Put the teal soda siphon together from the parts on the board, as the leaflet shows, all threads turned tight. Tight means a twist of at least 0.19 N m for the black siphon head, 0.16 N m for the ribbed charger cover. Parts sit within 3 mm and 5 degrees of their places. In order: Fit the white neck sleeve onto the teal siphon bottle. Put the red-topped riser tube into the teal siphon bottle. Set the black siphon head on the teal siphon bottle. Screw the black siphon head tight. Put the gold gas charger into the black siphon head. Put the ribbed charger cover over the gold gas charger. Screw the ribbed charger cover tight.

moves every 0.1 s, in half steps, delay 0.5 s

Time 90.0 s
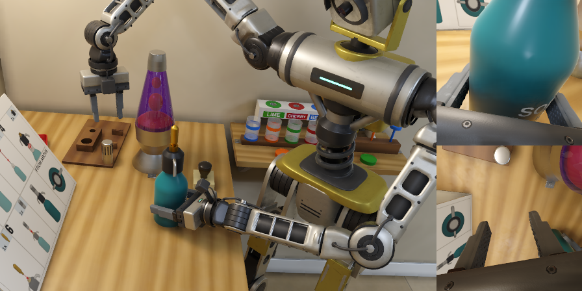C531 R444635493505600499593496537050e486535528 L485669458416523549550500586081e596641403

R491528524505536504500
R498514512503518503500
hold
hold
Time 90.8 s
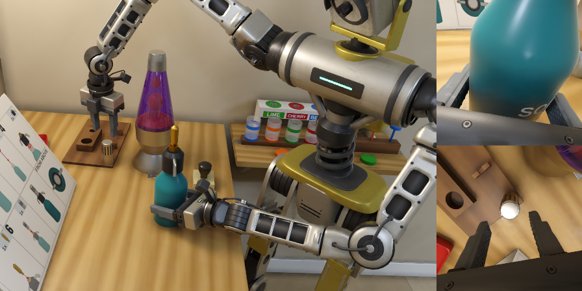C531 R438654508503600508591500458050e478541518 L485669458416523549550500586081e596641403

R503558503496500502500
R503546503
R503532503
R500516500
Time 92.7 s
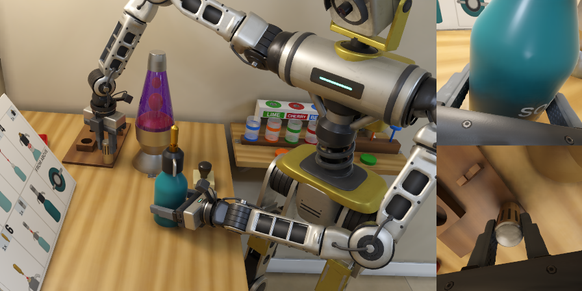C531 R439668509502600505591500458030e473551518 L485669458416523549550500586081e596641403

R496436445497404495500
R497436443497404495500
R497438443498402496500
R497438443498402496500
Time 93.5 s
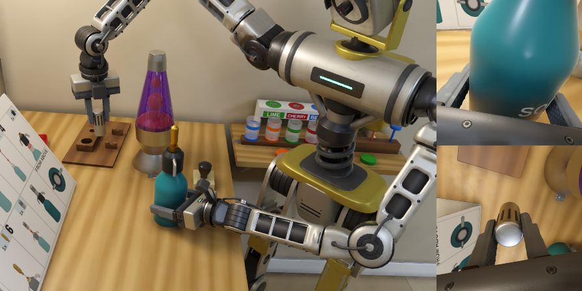C531 R438636492503600505584495554030e482537524 L485669458416523549550500586081e595640402

R497436443497404495500
R497438443497404495500
R500440446498402496500
R506448451499402494500
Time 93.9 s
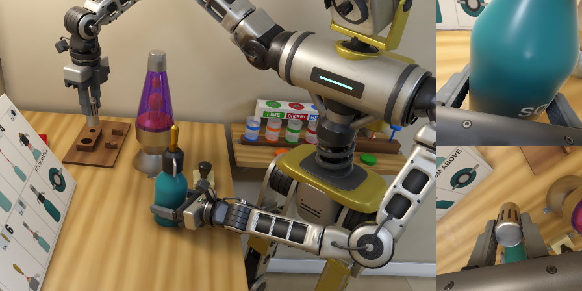C531 R437622479503600506527494596030e482537523 L485669458416523549550500586081e595640402

R513454456498402493500
R521464465497402495500
R527470470497404495500
R535480477498404493500
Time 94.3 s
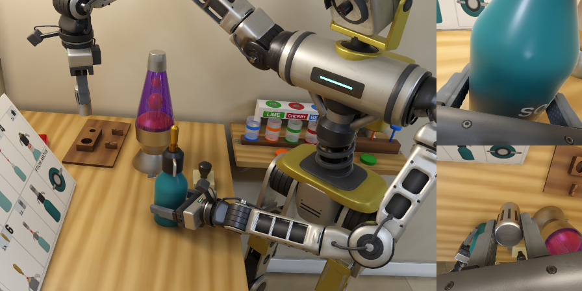C531 R436608467502600505456496590030e480537518 L485669458416523549550500586081e595640402

R542488483498402493500
R547496490497402495500
R552500493497404495500
R555502496498404493500e495518522
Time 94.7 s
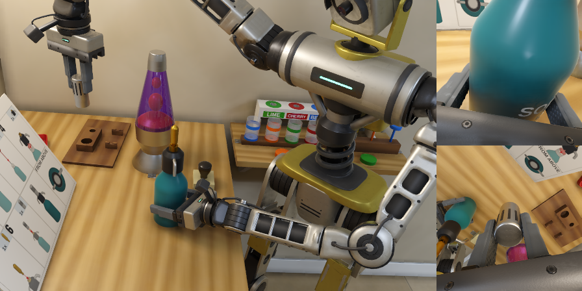C531 R439598458502600506407500538030e480535513 L485669458416523549550500586081e595640402

R557502497499402494500
R555504496499402494500
R556504494498404493500
R556504494498404493500
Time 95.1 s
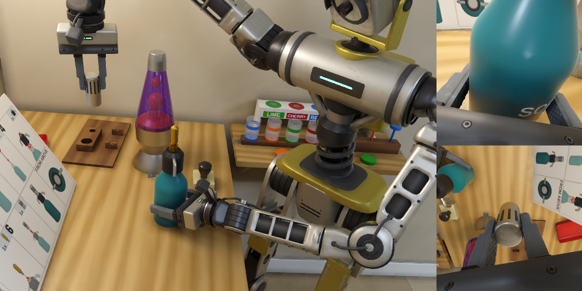C531 R447595454502600505406504467030e480536515 L485669458416523549550500586081e595640402

R558504496498404493500
R558504496498404493500
R555504496498402493500
R555502496498402493500e493512499
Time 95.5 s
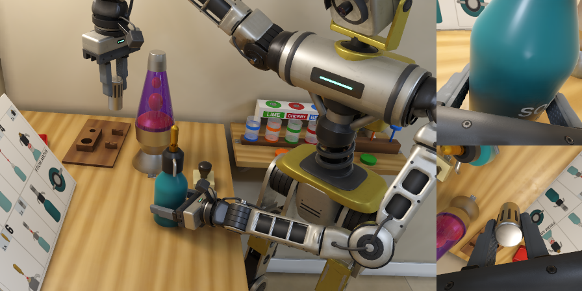C531 R459596453502600506452506413030e479539519 L485669458416523549550500586081e596641402

R555502496498404493500
R552504496498410496500
R548504495498420496500
R537502496499438494500
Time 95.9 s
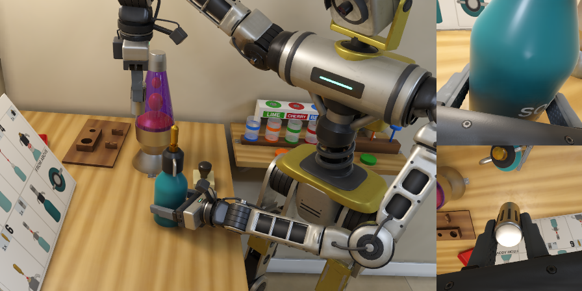C531 R472596452502600506521505402030e479541520 L485669458416523549550500586081e596641402

R524500499498458496500
R511500499498480499500
R503500500500494500500
hold
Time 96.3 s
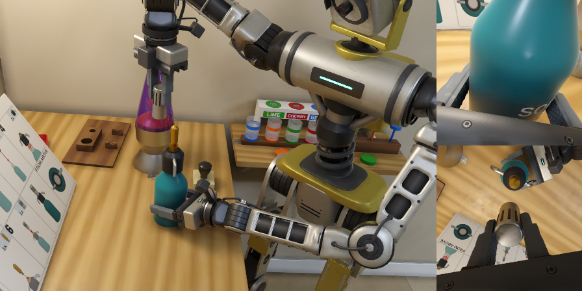C531 R483597451502600506580502440030e477542520 L485669458416523549550500586081e595641402

hold
R502506510
R506514518
R506516521
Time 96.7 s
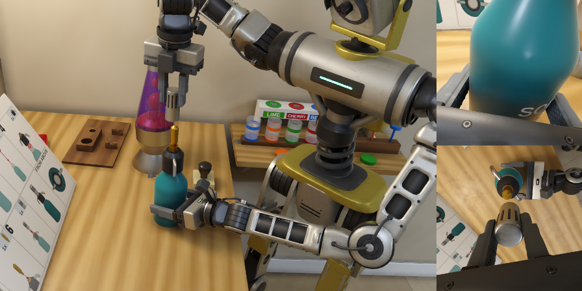C531 R489597451502600505595500470030e477542519 L485669458416523549550500586081e595641402

R506518518
R504520511502502501500
R503522505
R502522501500500500500
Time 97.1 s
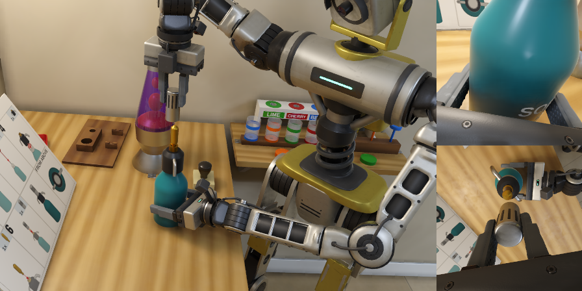C531 R489598451502600506595500470030e477542519 L485669458416523549550500586081e595641402

R500524500
R500530500
R500538500
R500540500e491518498
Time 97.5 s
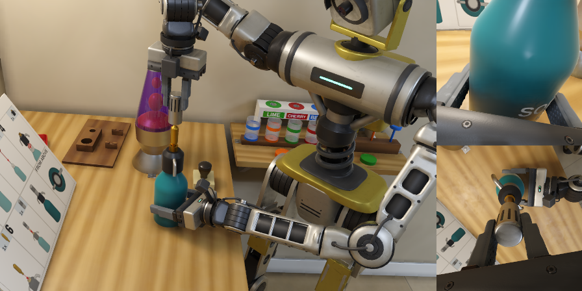C531 R490602455502600506595500469030e477545523 L485669458416523549550500586081e595641402

R500536500
R500528500
R502522501
hold
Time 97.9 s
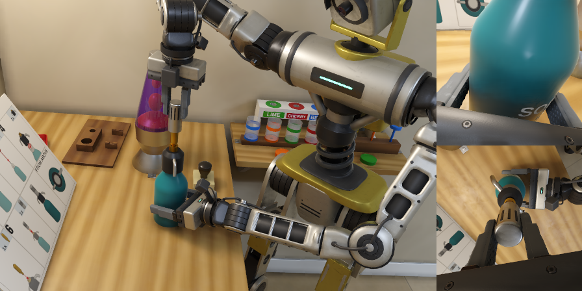C531 R490608455502600506595500469030e476547522 L485669458416523549550500586081e595641402

R500502500
hold
R500500500
hold
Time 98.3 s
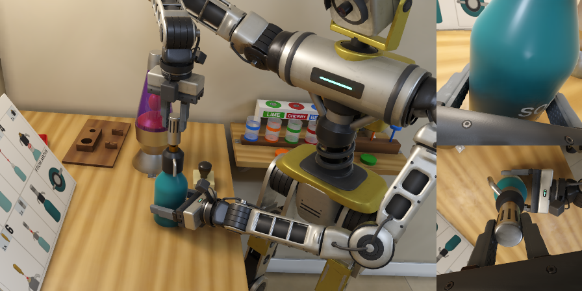C531 R490615455502600506595500469030e475550522 L485669458416523549550500586081e596641402

R500504500
R500506500
R500508500
R500508500
R500508500499500502500
R500510500
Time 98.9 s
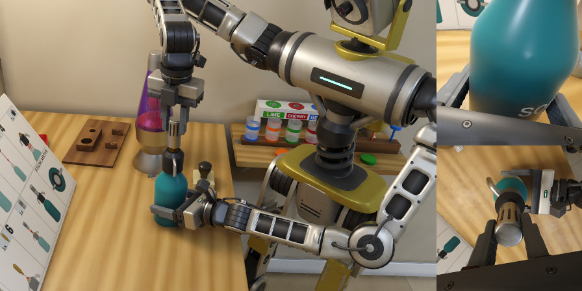C531 R490617455502600506595500469030e474550521 L485669458416523549550500586081e596641402

R500500500500500500500
hold
hold
R500500500
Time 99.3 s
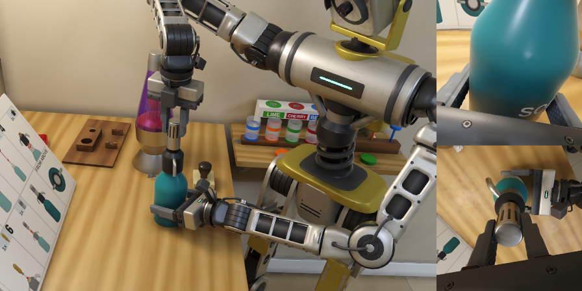C531 R490618455502600506595500469030e474550521 L485669458416523549550500586082e596641402

hold
hold
R500500500500546500500
R500500500500592500500
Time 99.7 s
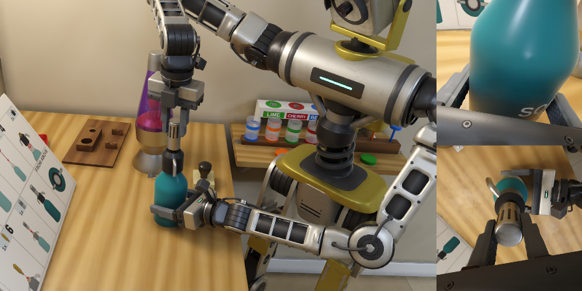C531 R490618455501600506595500469030e474550521 L485669458416523549550500586081e596641402

R499500502500610500500
R499500502500612500500e504504514
R500500500500612500500
R500500500500612500500
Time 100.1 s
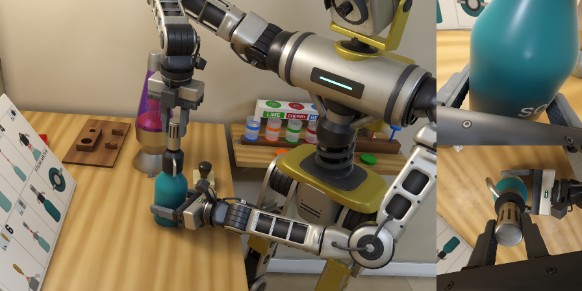C531 R490618455501600506595500469030e474550521 L485669458416523549550500586081e596641402

R500500500500612500500
R500500500500612500500e503504515
R500500500500610500500
R499500502500610500500
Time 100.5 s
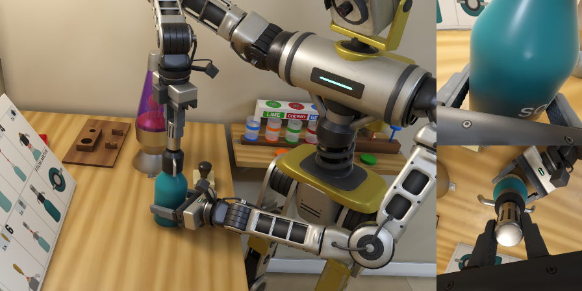C531 R490618455505600503550500413030e475550523 L485669458416523549550500586081e596641403

R502500501499612502500
R502500501500612500500
R500500500500612500500e506488502
R500500500500612500500
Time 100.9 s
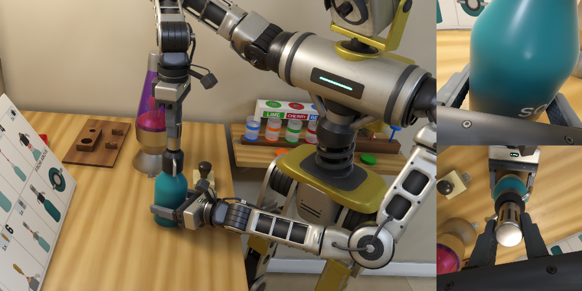C531 R490618455506600499470501405030e476550526 L485669458416523549550500586081e596641402

R500500500500612500500
R500500500500612500500
R500500500500612500500e509474486
R500500500500612500500
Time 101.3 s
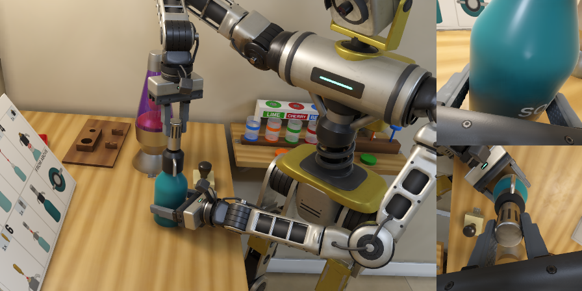C531 R490618456504600495414500448030e478548528 L485669458416523549550500586081e596641402

R500500500500612500500
R501500498500612500500
R501500498500612500500e514466473
R500500500500612500500
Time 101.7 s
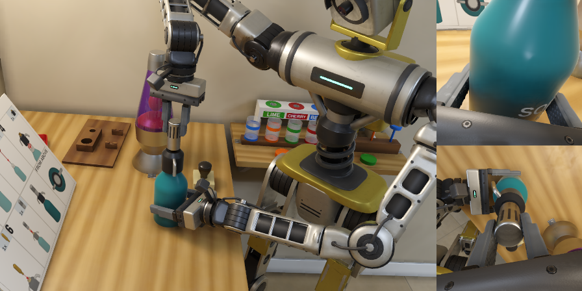C531 R490619456499600494407501538030e479544527 L485669458416523549550500586081e595640402

R500500500500612500500
R500500500500612500500
R498500499500612500500e517470473
R498498499500606500500e501492486
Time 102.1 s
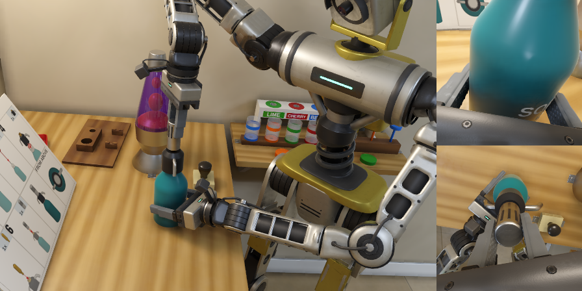C531 R491619455495600497465501594030e482537523 L485669458416523549550500586081e595640402

R500498500500566500500
R500498500500524500500
hold
hold
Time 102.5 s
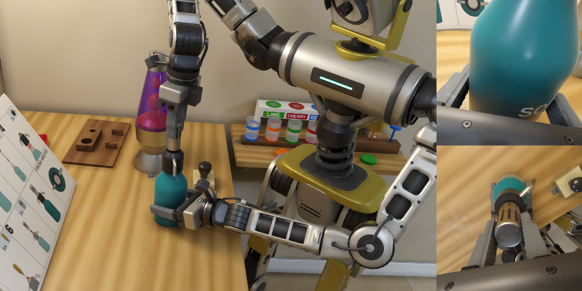C531 R491619455495600502545501589030e486529517 L485669458416523549550500586081e596641403

R500498500500500500513
hold
hold
hold
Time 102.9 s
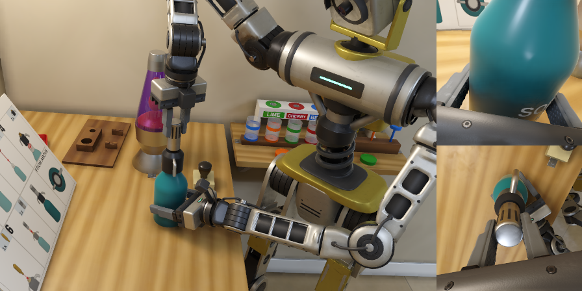C531 R490619455496600504583501556030e486528515 L485669458416523549550500586081e596641402

R500502500500492500500
R499502502500454500500e487520513
R500502503501412498500
R499500502500390497500
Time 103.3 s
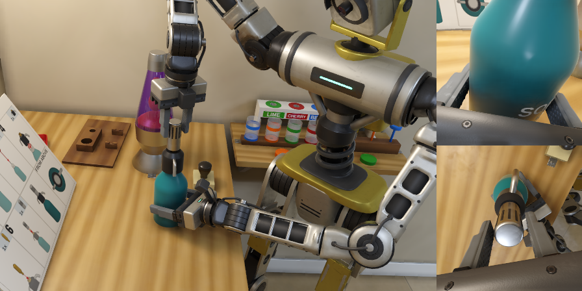C531 R490619455496600504583501556043e486528515 L485669458416523549550500586081e595641402

R500500500500386497500
R500500500500386500500
R500500500500386500500e485536521
R500500500501386498500
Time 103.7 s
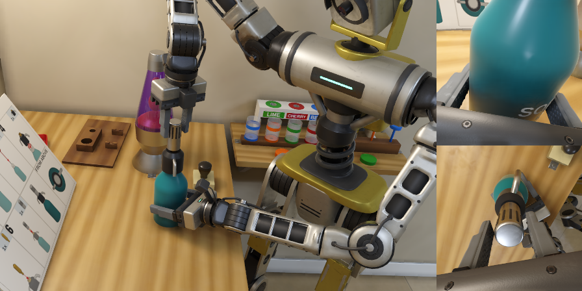C531 R490619455496600504574500567043e485529516 L485669458416523549550500586081e595641402

R500500500501386498500
R501500498501386498500
R500500500501388498500
R500500500501388498500e491526508
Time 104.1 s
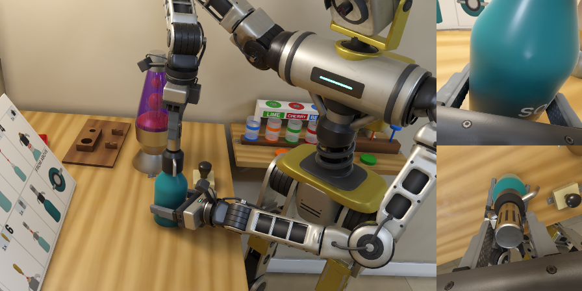C531 R490619455495600500501500600043e481536521 L485669458416523549550500586081e596641402

R500500500501386498500
R500500500503386500500
R500500500502386501500
R501500498500386500500
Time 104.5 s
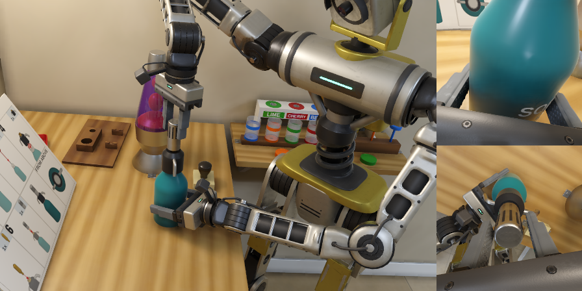C531 R490619455497600498426500567043e479543524 L485669458416523549550500586081e596641402

R502500501502386501500e493516499
R500500500502386501500
R500502500502386501500
R500500500502386501500
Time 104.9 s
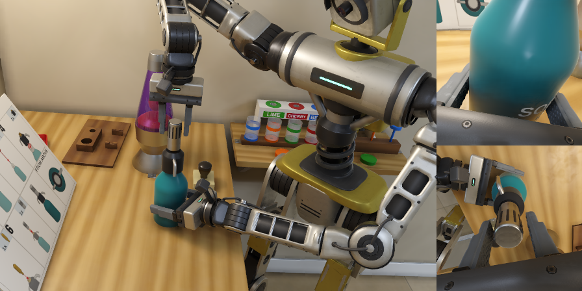C531 R490619455500600498400500490043e477547525 L485669458416523549550500586081e596641403

R500500500502386501500
R500500500500386500500
R500500500500394500500e495514503
R500500500500434500500
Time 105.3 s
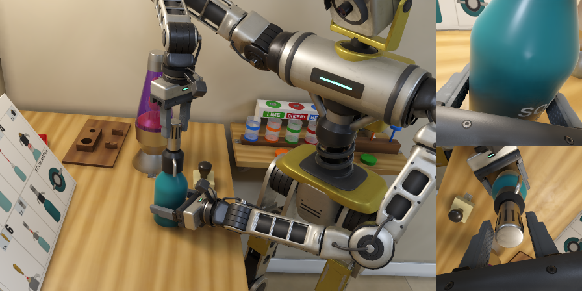C531 R490619455501600499441500419043e476550525 L485669458416523549550500586081e596641403

R500500500500476500477
hold
hold
hold
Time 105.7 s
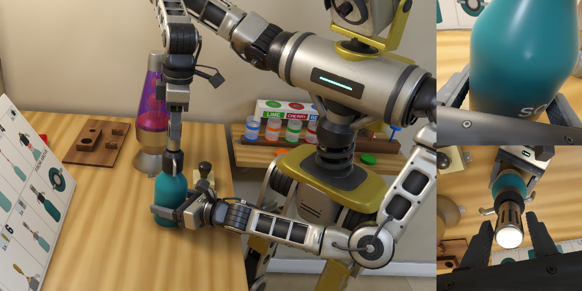C531 R490619455500600500522500402043e475551525 L485669458416523549550500586081e596641403

R500500500500508500500
R500500500500548500500
R500500500500590500500
R500500500500612500500
